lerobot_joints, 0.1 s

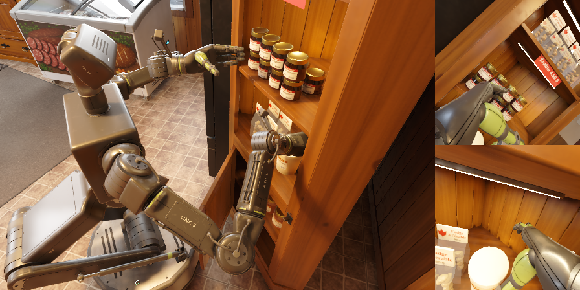R joints 54 55 -38 113 39 -70 70, 579 -255 805, 40 32 -86, 89 -35 29, 96, tips 15 -36 107, 21 130 108, 4 129 109, -13 129 106, -30 121 88. L joints 90 17 -58 133 15 -89 150, 400 -81 1081, 41 -91 3, -90 -41 -17, 96, tips 15 12 123, 21 -106 124, 4 -106 125, -13 -107 122, -28 -104 102. Torso joints 154. Camera 51 -708 1429, 32 65 -69, 89 -45 -1
{"right_j1.pos": 53.9, "right_j2.pos": 54.7, "right_j3.pos": -38.5, "right_j4.pos": 112.9, "right_j5.pos": 39.4, "right_j6.pos": -70.1, "right_j7.pos": 70.3, "right_grip.pos": 100, "right_thumb_x.pos": 15.4, "right_thumb_y.pos": -36.0, "right_thumb_z.pos": 106.8, "right_index_x.pos": 21.1, "right_index_y.pos": 129.7, "right_index_z.pos": 107.6, "right_middle_x.pos": 4.0, "right_middle_y.pos": 129.1, "right_middle_z.pos": 109.0, "right_ring_x.pos": -12.8, "right_ring_y.pos": 129.0, "right_ring_z.pos": 106.3, "right_little_x.pos": -29.7, "right_little_y.pos": 121.3, "right_little_z.pos": 87.9, "left_j1.pos": 89.6, "left_j2.pos": 16.6, "left_j3.pos": -57.8, "left_j4.pos": 132.9, "left_j5.pos": 15.4, "left_j6.pos": -88.5, "left_j7.pos": 150.2, "left_grip.pos": 100, "left_thumb_x.pos": 15.0, "left_thumb_y.pos": 12.0, "left_thumb_z.pos": 123.1, "left_index_x.pos": 21.1, "left_index_y.pos": -105.6, "left_index_z.pos": 124.2, "left_middle_x.pos": 4.0, "left_middle_y.pos": -106.2, "left_middle_z.pos": 125.3, "left_ring_x.pos": -12.6, "left_ring_y.pos": -106.9, "left_ring_z.pos": 121.5, "left_little_x.pos": -28.2, "left_little_y.pos": -104.4, "left_little_z.pos": 102.2, "t1.pos": 153.9}

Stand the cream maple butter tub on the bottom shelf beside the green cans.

{"right_j1.pos": 53.9, "right_j2.pos": 54.7, "right_j3.pos": -38.5, "right_j4.pos": 112.9, "right_j5.pos": 39.4, "right_j6.pos": -70.1, "right_j7.pos": 70.3, "right_grip.pos": 100, "right_thumb_x.pos": 14.9, "right_thumb_y.pos": -36.4, "right_thumb_z.pos": 106.2, "right_index_x.pos": 21.2, "right_index_y.pos": 129.8, "right_index_z.pos": 106.8, "right_middle_x.pos": 4.0, "right_middle_y.pos": 130.1, "right_middle_z.pos": 108.3, "right_ring_x.pos": -12.7, "right_ring_y.pos": 131.1, "right_ring_z.pos": 104.9, "right_little_x.pos": -30.8, "right_little_y.pos": 125.3, "right_little_z.pos": 82.9, "left_j1.pos": 89.6, "left_j2.pos": 16.6, "left_j3.pos": -57.8, "left_j4.pos": 132.9, "left_j5.pos": 15.4, "left_j6.pos": -88.5, "left_j7.pos": 150.2, "left_grip.pos": 100, "left_thumb_x.pos": 15.0, "left_thumb_y.pos": 11.9, "left_thumb_z.pos": 123.1, "left_index_x.pos": 21.1, "left_index_y.pos": -105.6, "left_index_z.pos": 124.2, "left_middle_x.pos": 4.0, "left_middle_y.pos": -106.2, "left_middle_z.pos": 125.3, "left_ring_x.pos": -12.6, "left_ring_y.pos": -106.9, "left_ring_z.pos": 121.5, "left_little_x.pos": -28.2, "left_little_y.pos": -104.4, "left_little_z.pos": 102.2, "t1.pos": 153.9}
